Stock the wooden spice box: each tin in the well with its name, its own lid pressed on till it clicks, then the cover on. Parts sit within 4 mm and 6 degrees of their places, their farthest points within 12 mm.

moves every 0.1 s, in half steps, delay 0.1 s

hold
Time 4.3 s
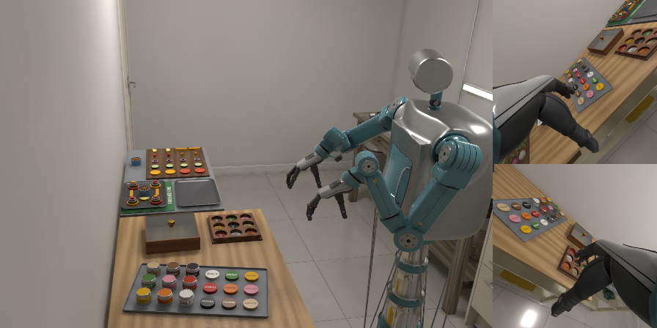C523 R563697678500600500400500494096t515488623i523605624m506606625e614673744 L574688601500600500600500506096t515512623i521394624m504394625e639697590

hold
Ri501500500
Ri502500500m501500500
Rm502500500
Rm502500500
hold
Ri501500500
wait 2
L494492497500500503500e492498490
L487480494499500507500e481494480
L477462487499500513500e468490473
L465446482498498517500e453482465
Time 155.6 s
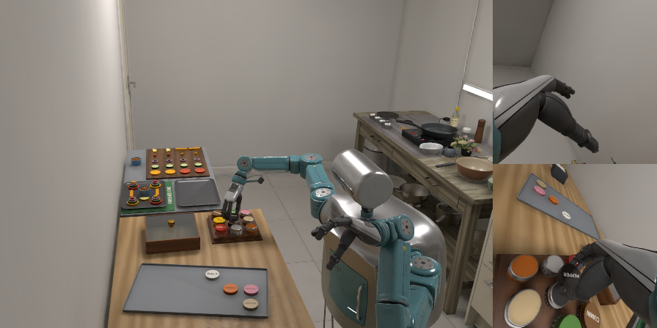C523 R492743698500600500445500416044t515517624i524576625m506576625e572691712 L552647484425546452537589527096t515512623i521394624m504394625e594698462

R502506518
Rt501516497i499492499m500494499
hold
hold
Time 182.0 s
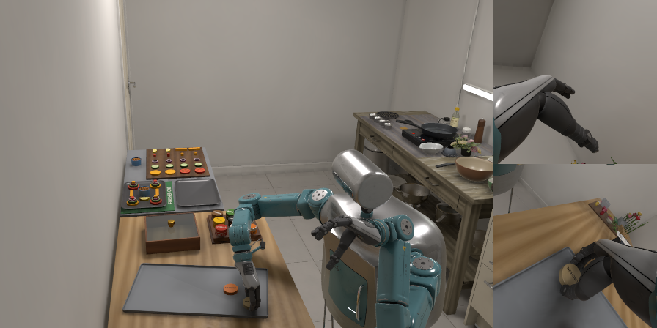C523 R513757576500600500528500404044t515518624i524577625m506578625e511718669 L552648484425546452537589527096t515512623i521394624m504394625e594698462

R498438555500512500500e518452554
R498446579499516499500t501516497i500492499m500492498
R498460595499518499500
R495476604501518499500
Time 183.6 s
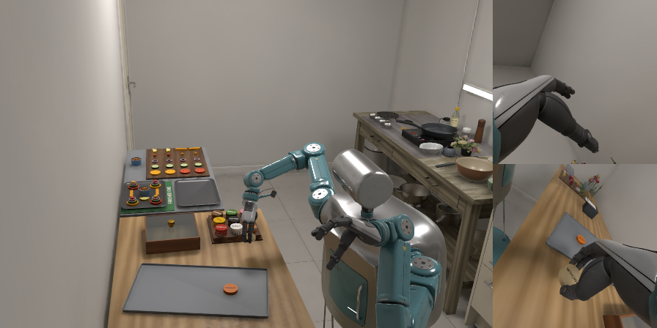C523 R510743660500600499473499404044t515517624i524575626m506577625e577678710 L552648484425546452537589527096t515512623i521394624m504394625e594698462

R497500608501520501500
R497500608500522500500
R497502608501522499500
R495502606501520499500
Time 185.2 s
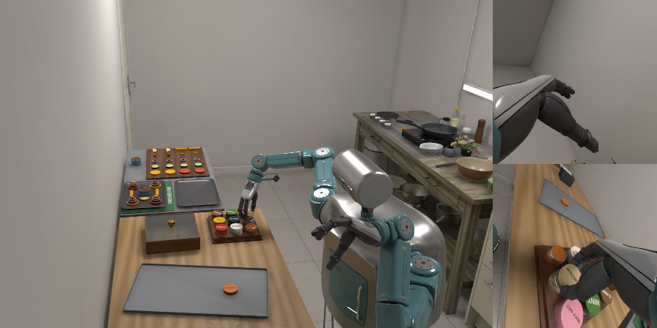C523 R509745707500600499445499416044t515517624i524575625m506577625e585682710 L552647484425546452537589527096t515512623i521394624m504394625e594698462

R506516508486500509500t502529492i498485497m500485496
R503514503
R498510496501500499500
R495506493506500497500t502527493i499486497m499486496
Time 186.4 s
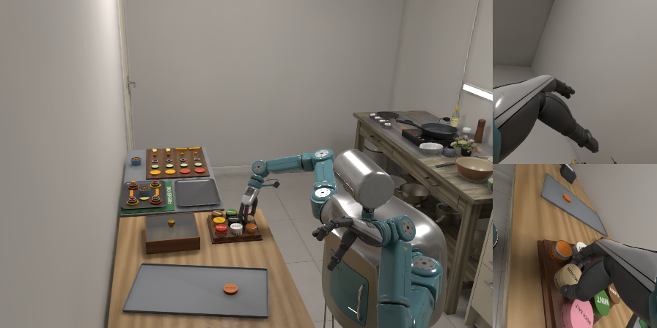C523 R509752706499600500445499417042t515518624i524574625m507575624e585685711 L553648483425546452537589527096t515512623i521394624m504394625e594698462

hold
R500510503t502524495i499489498m499489498
R500492503t500501500i500499500m500499500
R500492503t500499500i500501500m500501500
R501494501t500499500i500501500
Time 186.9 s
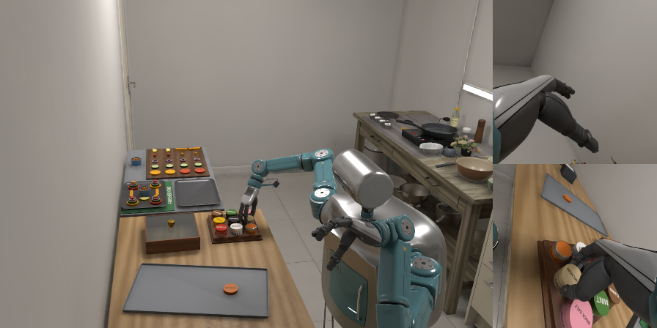C523 R509751706500600500445500416044t515517624i525575625m507576625e585685711 L552648484425546452537589527096t515512623i521394624m504394625e594698462

Rt500499500i500502500m500501500
Rt500499500i500502500m500502500
Rt500495500i499506500m500506500
Rm499506500
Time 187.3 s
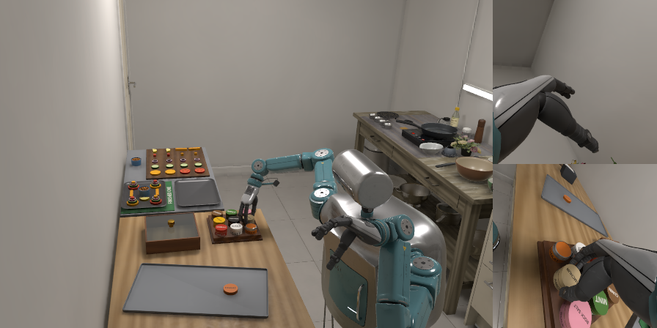C523 R509750707500600500445500416049t515514624i525577625m507578625e585685711 L552647484425546452537589527096t515512623i521394624m504394625e594698462

Rt500498500i499503500m499504501
R500496500t500498500i500503500m499502501
R500480500i500503500
R500462497
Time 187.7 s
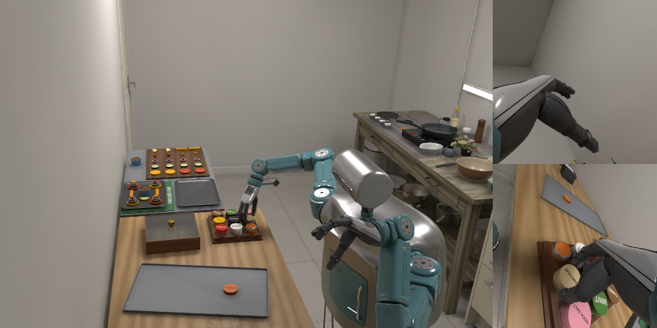C523 R509750707500600500445500416058t515510624i524582625m506584625e585684710 L552647484425546452537589527096t515512623i521394624m504394625e594698462

R498444482500498500500e505472494
R495436461500494500500
R491452430500490500500
R488474406499488499500
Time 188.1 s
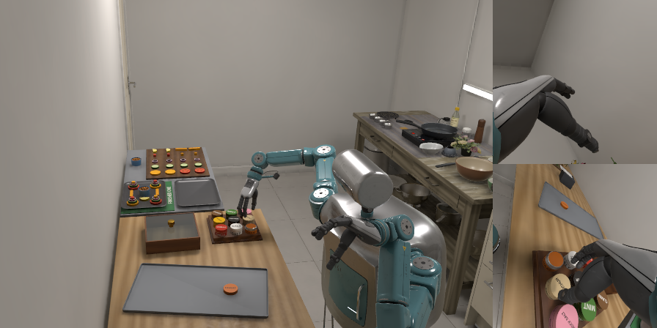C523 R508739703500600500447500415060t515509624i524584625m506584626e586680709 L552647484425546452537589527096t515512623i521394624m504394625e594698462

R486488393499486499500
R486494390500484500500
R486498390500484500500
R486500390499486501500
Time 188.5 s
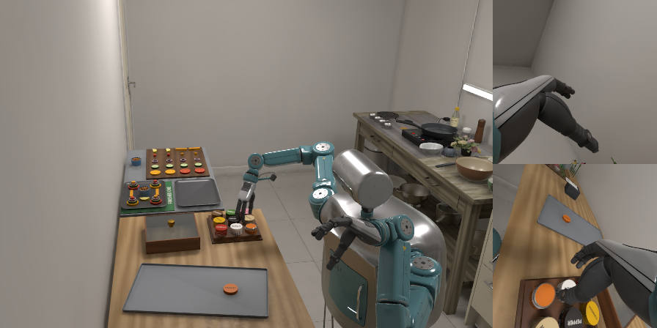C523 R505736681500600501456501410060t515509624i524584625m506584626e583677709 L552647484425546452537589527096t515512623i521394624m504394625e594698462

R486500390497486500500
R488500392497486500500
R488500392500484500500
R488500392500484500500
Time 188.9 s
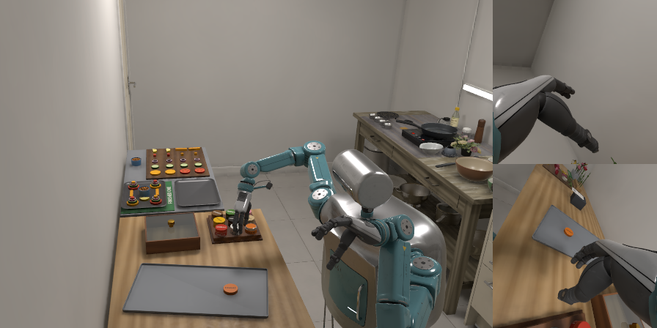C523 R503735658500600500465500406060t515509624i524584625m506584626e572677709 L552647484425546452537589527096t515512623i521394624m504394625e594698462

R486500390497486500500
R486502390497486500500
R486502390499486501500
R486504393500484500500
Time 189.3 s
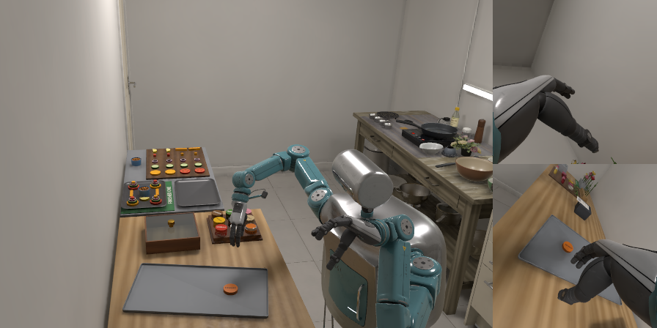C523 R500735635501600500476500403060t515509624i524584625m506584626e554682707 L552647484425546452537589527096t515512623i521394624m504394625e594698462

R486510393500484500500
R486516393499486501500
R488530397499488501500
R490542407499488501500
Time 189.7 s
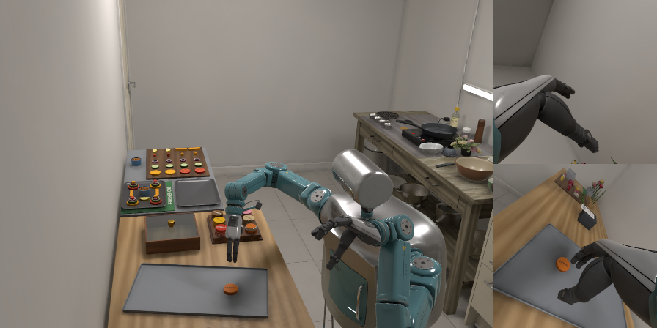C523 R497738612500600501487501401060t515509624i524584625m506584626e532699698 L552647484425546452537589527096t515512623i521394624m504394625e594698462

R491552430500490500500
R495556455500494500500
R499548477
R500536492499498501500
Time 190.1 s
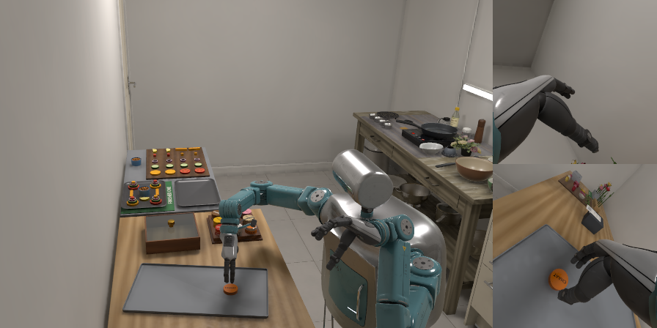C523 R495748597501600501493501400060t515509624i524584625m506584626e521711685 L552648484425546452537589527096t515512623i521394624m504394625e594698462

R499518499
R500506500
hold
hold
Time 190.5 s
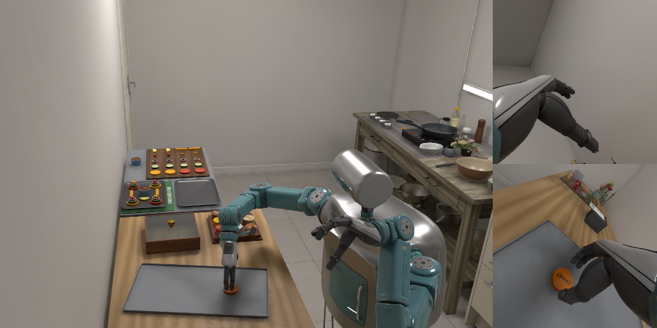C523 R495753596500600500494500400060t515509624i524584625m506584626e521713685 L552647484425546452537589527096t515512623i521394624m504394625e594698462

R500516500t500502500i500499500m500499500
R503532500t501508500i500496500m500496499
R503536500t500503500i500499500m500499500
R503528500t500508499i500496500m500496499
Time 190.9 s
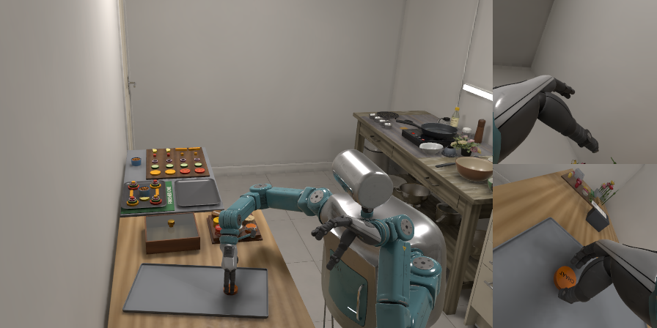C523 R495757596500600500494500400054t515513625i524582625m506582625e521714685 L552648484425546452537589527096t515512623i521394624m504394625e594698462

R500516500t500497500i500501500m500501500
Rt500497500
Ri500501500
Rt500503500i500497500m500497500
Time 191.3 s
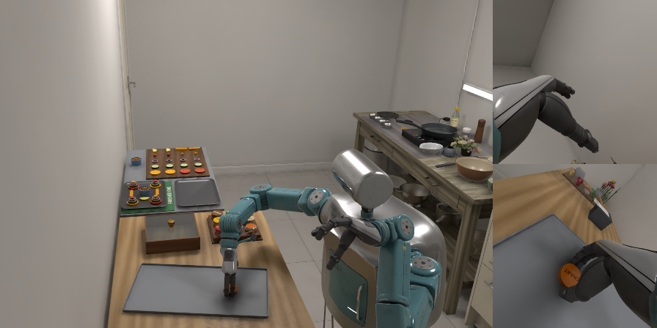C523 R495760596500600500494500400055t515512624i524582625m506582625e522715685 L552647484425546452537589527096t515512623i521394624m504394625e594698462

Rt500510500i500491500m500491500
Rt500512500i500488500m500488500
Rt500501500i500499500m501500500
Rt500507499i499500500m500500499
Rt501514497i499498499m500497498
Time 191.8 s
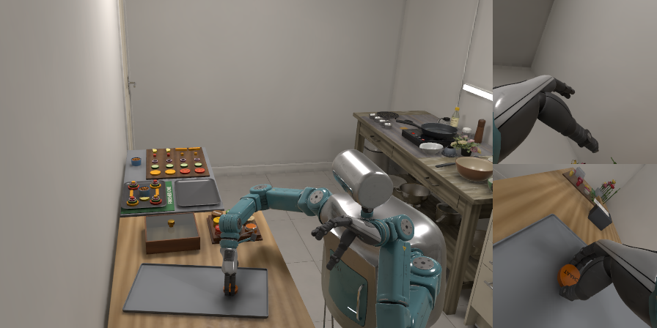C523 R495760595500600500494500400046t515515625i524576626m506577626e522715685 L552647484425546452537589527096t515512623i521394624m504394625e594698462

R500498500t501516497i499494499m500494498
R500482503t501516497i499491498m500491498
R502464513
R506448535500504500500
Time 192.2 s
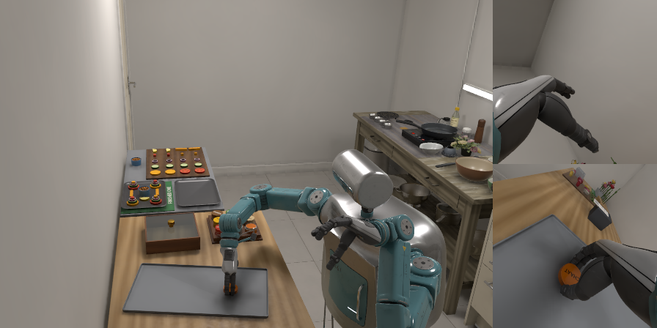C523 R495758596500600500494500400045t515519624i524578625m506578625e522715685 L552648484425546452537589527096t515512623i521394624m504394625e594698462

R510444560500506500500
R515452581500506500500
R517468594501506499500
R516480601500508497500
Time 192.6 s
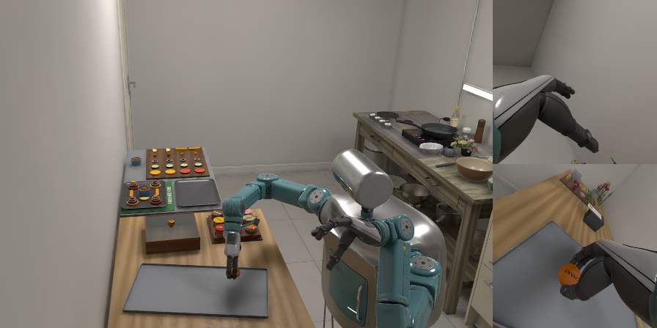C523 R497748607499600500491500400044t515518624i524577625m506578625e529704695 L552647484425546452537589527096t515512623i521394624m504394625e594698462

R516488604499508499500
R518494605500508500500e595410535
R518498605500508500500
R518500605501508499500
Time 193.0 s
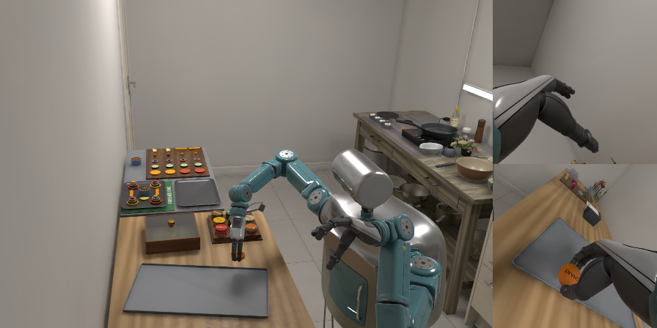C523 R501744632500600500485500401044t515518624i524577625m506578625e553680706 L552648484425546452537589527096t515512623i521394624m504394625e594698462

R518500605501508499500
R518500605501508499500
R518500605500508500500
R518500605500508500500
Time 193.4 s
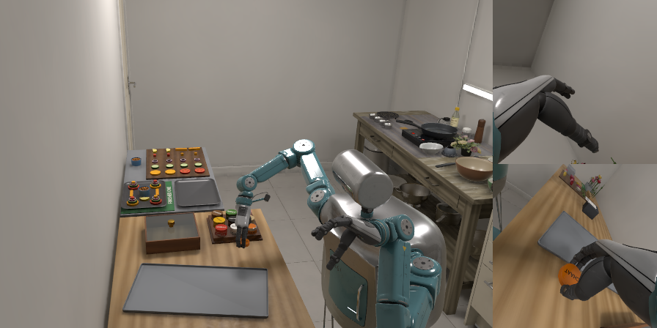C523 R505744654500600499478500402044t515518624i524577625m506578625e569674708 L552647484425546452537589527096t515512623i521394624m504394625e594698462

R519500604503508500500
R518502602503508500500
R516502598501508499500
R514500586501506499500
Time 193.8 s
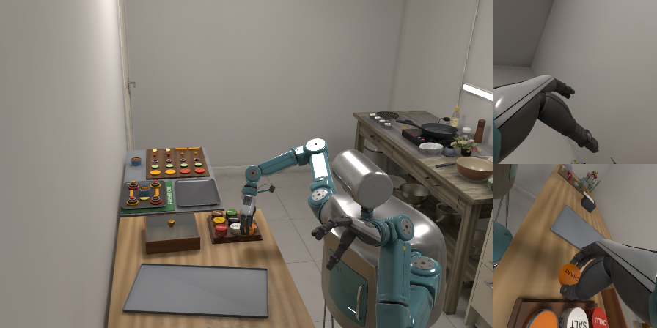C523 R509744673500600500473500404044t515518624i524577625m506578625e578674709 L552647484425546452537589527096t515512623i521394624m504394625e594698462

R512500570501504499500
R509500549501504499500
R507500534
R502500518501502501500
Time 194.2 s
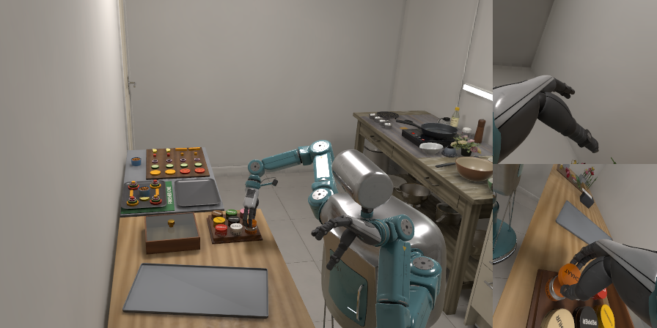C523 R512745688500600499469500405044t515518624i523577625m506578625e582675709 L552647484425546452537589527096t515512623i521394624m504394625e594698462

hold
hold
hold
R502510504490500502500t502526494i499487498m499486497
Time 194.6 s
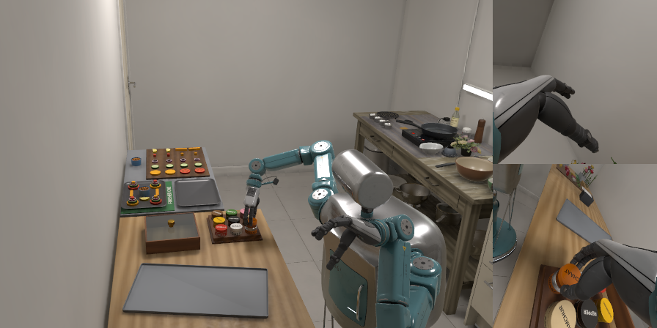C523 R512745691500600500468500405044t515518624i523577625m506578625e583675709 L552647484425546452537589527096t515512623i521394624m504394625e594698462

R502518510481500507500t504539487i499480496m499480494
R502518510485500505500t504540486i498479496m499479494
R502514504
R500510494t503537487i498481496m500481494e500514503
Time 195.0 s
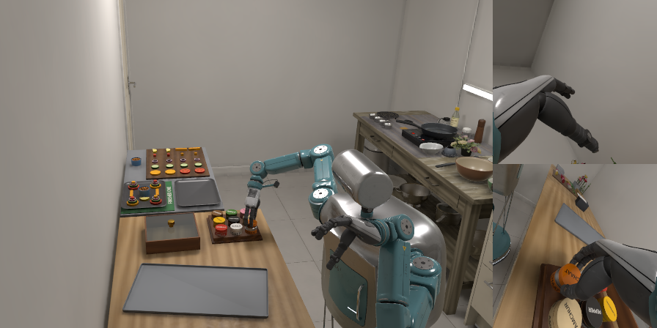C523 R512748692497600491469490406043t515519624i524576625m505577625e583680710 L552647484425546452537589527096t515512623i521394624m504394625e594698462

R497508492504500498500t503533490i499483497m500484496e500514503
R498508493513500495500t502528492i499486497m501486496
R497510494518500495500t502530491i498485497m500484496
R500516497t504541485i497479495m500479493
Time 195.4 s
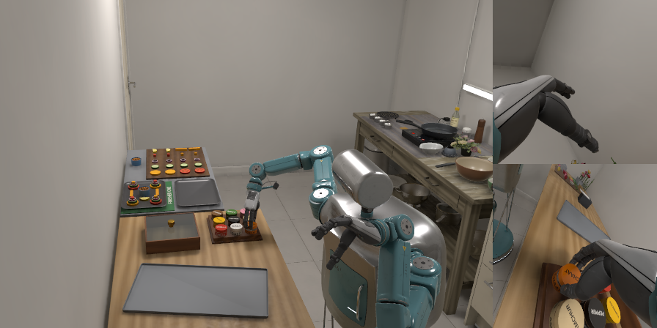C523 R512750691500600498469498405043t515519624i525576625m506577625e583680710 L552647484425546452537589527096t515512623i521394624m504394625e594698462

R500522500504500498500t504543484i497478495m499478493
R500528503t504544483i497476494m499476492
R500534503
R500534503
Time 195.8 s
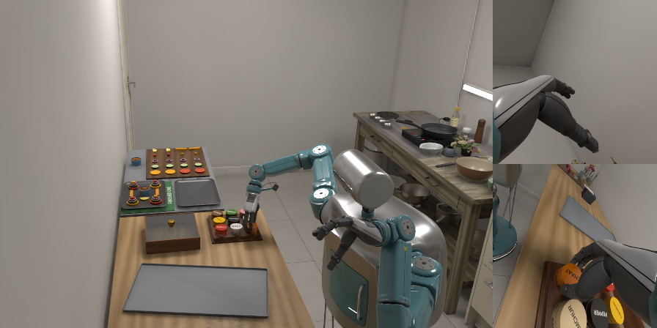C523 R512752690499600500468500405042t515519624i524575625m505576624e582680710 L553648483425546452537589527096t515512623i521394624m504394625e594698462

hold
hold
hold
R499508504t503540487i498481496m501481496
R499490504t502528493i499487498m501487498
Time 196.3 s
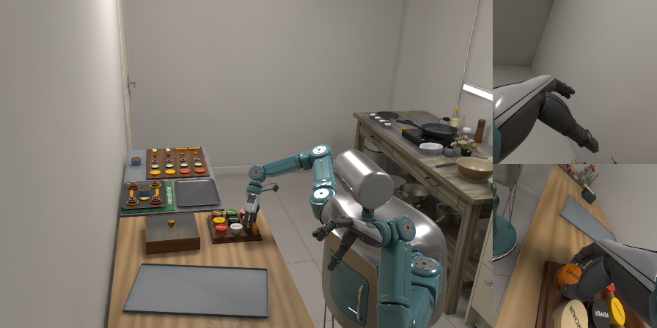C523 R512752690499600500468500405042t515518624i524575625m505576624e582680710 L553648483425546452537589527096t515512623i521394624m504394625e594698462

R499490504t501510498i500495499m500495499
Rt500499500i499500500m499499499
Rt500499500i499501500m499500499
Rt500499500i499502500m500501499
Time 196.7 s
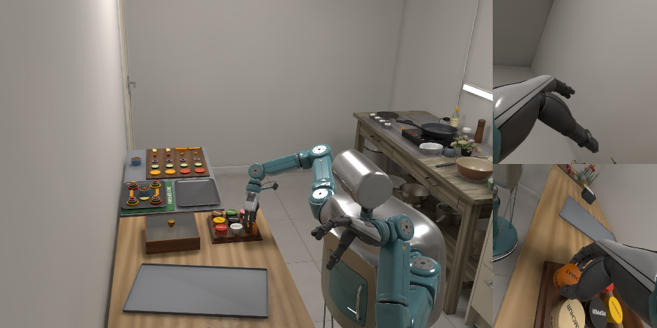C523 R512750691500600500469500405045t515517624i524576625m505577625e582680710 L552647484425546452537589527096t515512623i521394624m504394625e594698462

Rt500499500i500502500m500502500
Rt500495500i500505500m500506500
Rt500494500i500505500m501507501
Rt500497500m501505501
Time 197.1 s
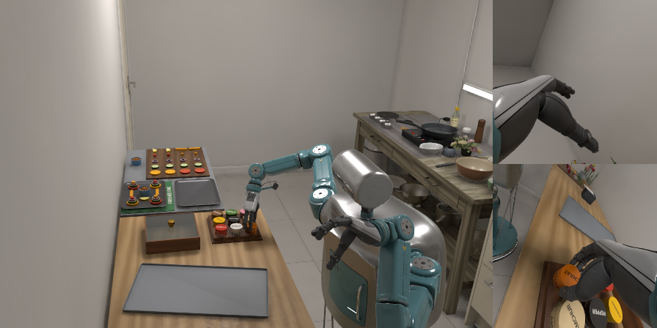C523 R512750691500600500468500405053t515513625i524580625m505581624e583680710 L552647484425546452537589527096t515512623i521394624m504394625e594698462

Ri500501500m501500501
R500498500t500499500i500502500m501501500
R500482500m501500500
R496462499m500501500
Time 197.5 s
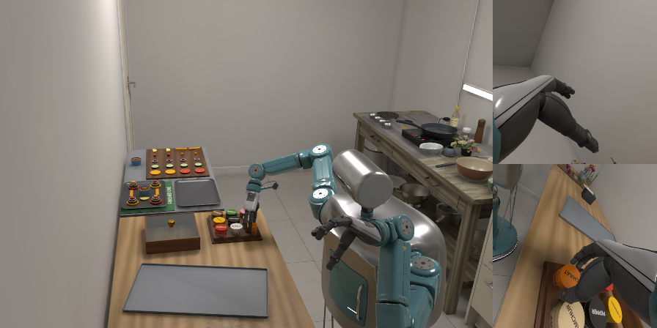C523 R512749691500600500469500405059t515510625i524583625m506584625e583679710 L552647484425546452537589527096t515512623i521394624m504394625e594698462

R477446495500506500500
R452440494500514500500t500503500i500497500m500497500
R425452491500524500500t500504500i500495500m500495500
R406470488500530500500t500505500m500495500
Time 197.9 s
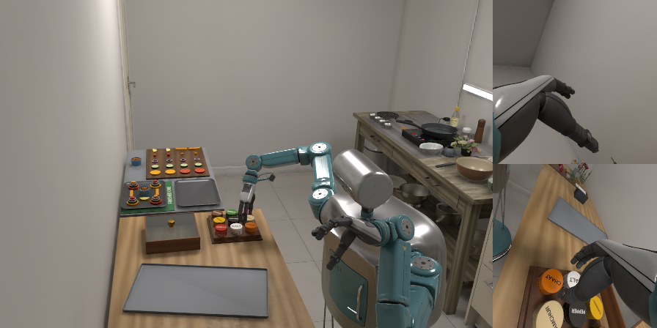C523 R505739690500600500462500407057t515511625i524583625m506583625e581677709 L552647484425546452537589527096t515512623i521394624m504394625e594698462

R396484487500532500500t500504500i500495500m500495500
R393492487500532500500t500504500m500496500
R393496487500532503500t500504500
R393500487500532503500t501516497i499492499m500492498
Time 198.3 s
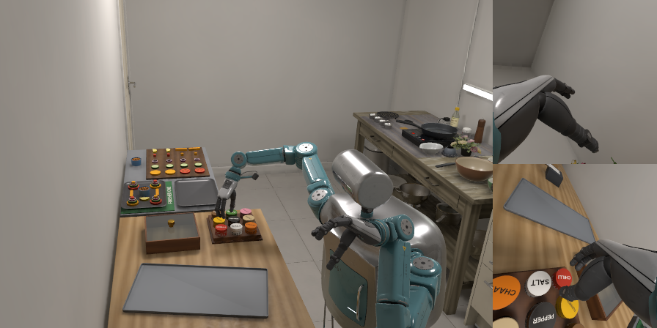C523 R483735687501600500442501419047t515516625i524577625m506577625e566678709 L552647484425546452537589527096t515512623i521394624m504394625e594698462

R395500488501532501500t500502500i500499500m500498500
R393502487501532501500t499498500m500501500
R393502487501532501500t499493501
R393500487501532501500
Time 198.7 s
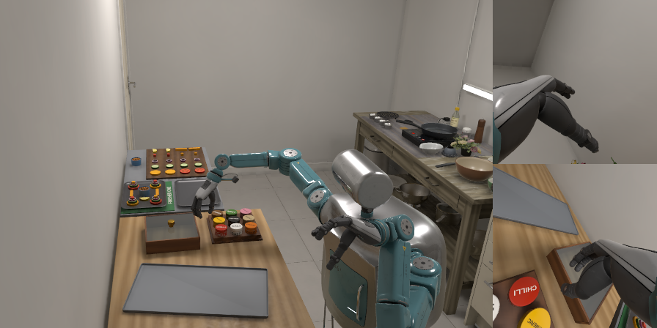C523 R461735685501600500425501434040t515520624i523575625m506575625e550684706 L552647484425546452537589527096t515512623i521394624m504394625e594698462

R395500488501532501500
R398502491500532503500
R410502492501528501500
R427500491501522501500
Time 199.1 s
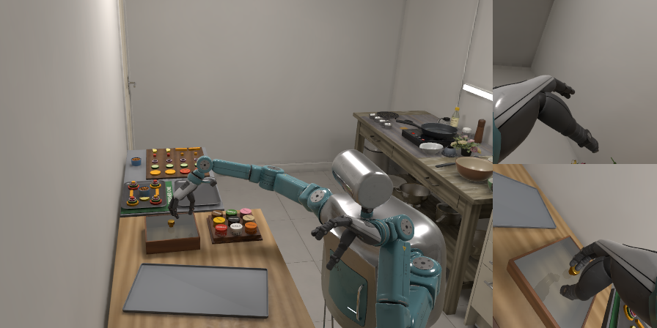C523 R439736682501600499412500453044t515518624i524576625m506576625e531699697 L552647484425546452537589527096t515512623i521394624m504394625e594698462

R447498493503516503500
R464498497503510503500
R482498499503506500500
R493500499
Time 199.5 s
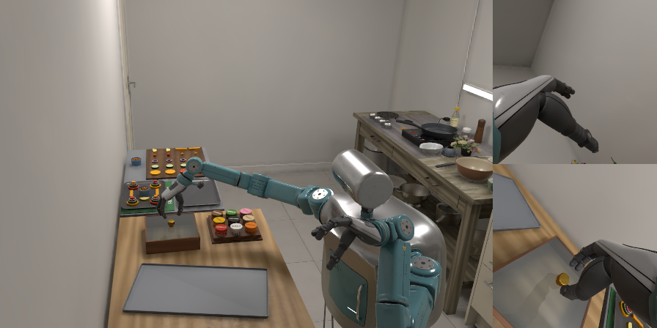C523 R429735681500600499407500463044t515517624i524576625m506576625e520703686 L552647484425546452537589527096t515512623i521394624m504394625e594698462

R497500500501500501500
R500500500
hold
hold
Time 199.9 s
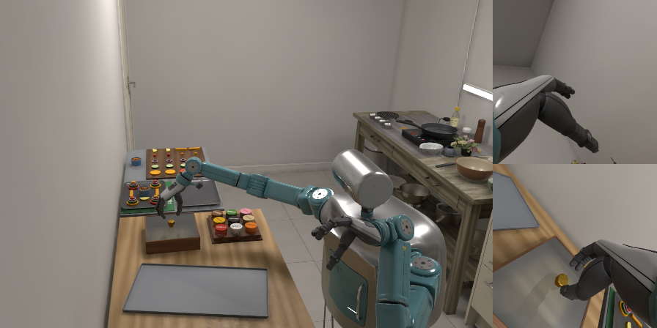C523 R429735681500600500407500463044t515517624i524576625m506576625e519703685 L552647484425546452537589527096t515512623i521394624m504394625e594698462

R500512503t500502500i500499500m500498500
R500526503t500506500i500498500
R501536501t500502500i500499500
R500536500
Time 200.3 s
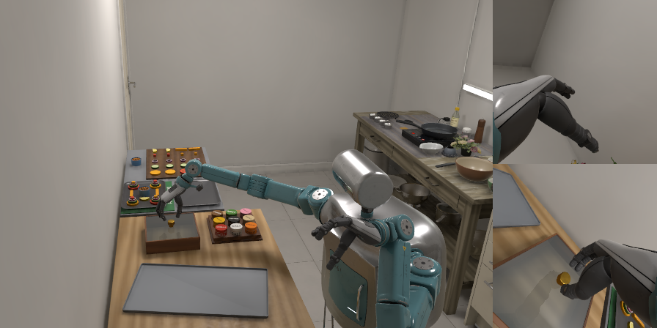C523 R429739681500600500407500463039t515521624i524574625m506575625e519704686 L552647484425546452537589527096t515512623i521394624m504394625e594698462

R500530500t500498500
R500522500
R500512500
hold
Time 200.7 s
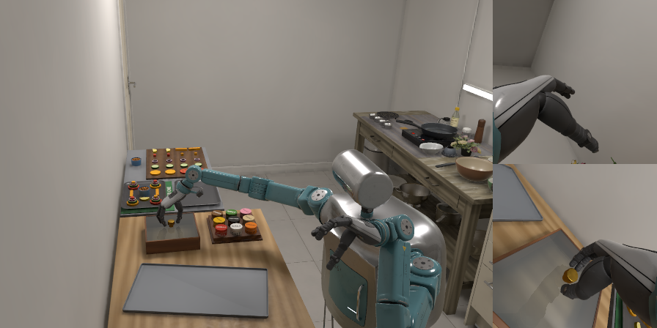C523 R429745681500600500407500463040t515519624i524574625m506574625e520706686 L552647484425546452537589527096t515512623i521394624m504394625e594698462

R500500500
Rt500503500i500497500m500498500
Rt500505500i500495500m500495500
Rt500505500
Rt500505500i500495500m500495500
Rt500504500i500495500m500495500
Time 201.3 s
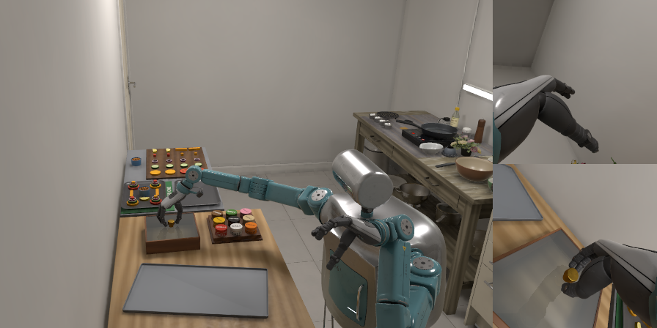C523 R429745681500600500407500463032t515523624i524570625m506571625e520706686 L552647484425546452537589527096t515512623i521394624m504394625e594698462

Rt500504500i500495500m500495500
Rt500505500i500495500m500495500
Rt500505500i500499500m500495500
Rt500501500i500499500m500499500
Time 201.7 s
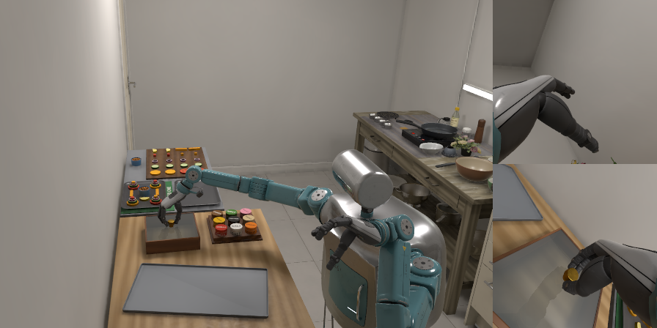C523 R429745681500600500407500463023t515527625i524566626m506565625e520706686 L552647484425546452537589527096t515512623i521394624m504394625e594698462

Rt501509497i499495498m500497498
Rt501517494i499491497m500493496
Rm500493497
R500496500i499491498
R501482501m499493498
R504462501t501516496
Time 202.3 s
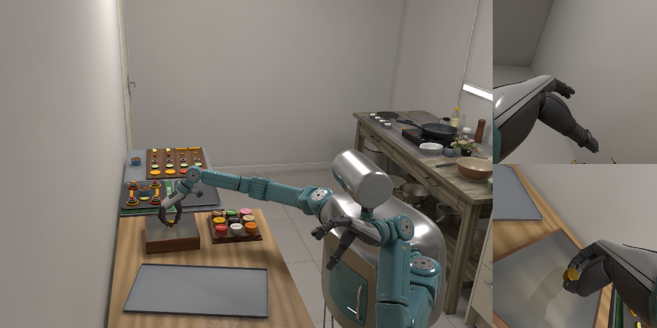C523 R429745681500600500407501463020t515529624i524565625m507564625e520706687 L552648484425546452537589527096t515512623i521394624m504394625e594698462

R519436506t502518495i498489497m499492497
R536422511t503520493i498488496m500491496
R561430523500502500500t503521493m500490496
R579450529
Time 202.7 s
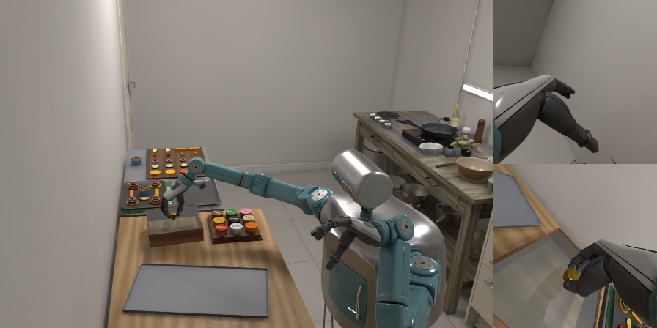C523 R433734683500600500407500463020t515530624i524565626m506563625e523703690 L552647484425546452537589527096t515512623i521394624m504394625e594698462

R592470532
R598486532e613402560
R601494532e611408541
R601498535497502500500e605430527
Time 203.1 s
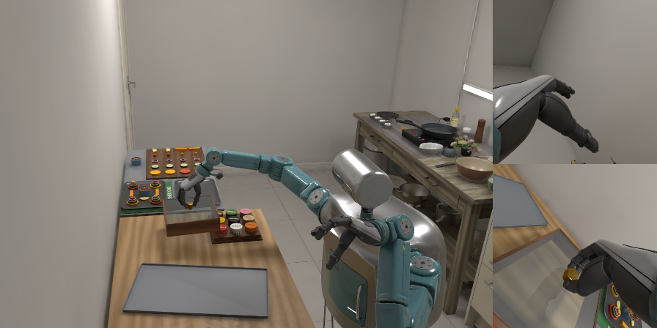C523 R453727690500600501407500464019t515530624i524565626m506563625e549683706 L552647484425546452537589527096t515512623i521394624m504394625e594698462

R599500536
R599498536499502499500
R597496534
R592498532
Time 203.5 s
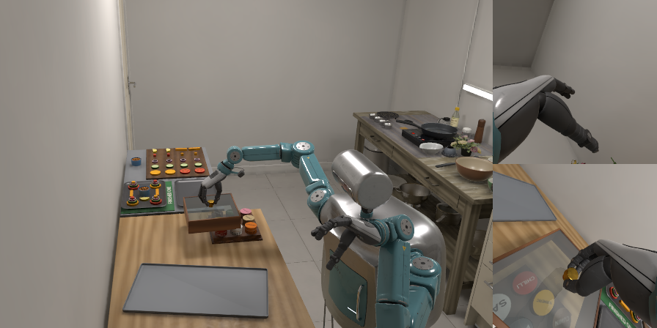C523 R472727696500600500406500465019t515530624i524565626m506563625e565675708 L552647484425546452537589527096t515512623i521394624m504394625e594698462

R579498529500502500500
R565498524
R546498518
R530498511
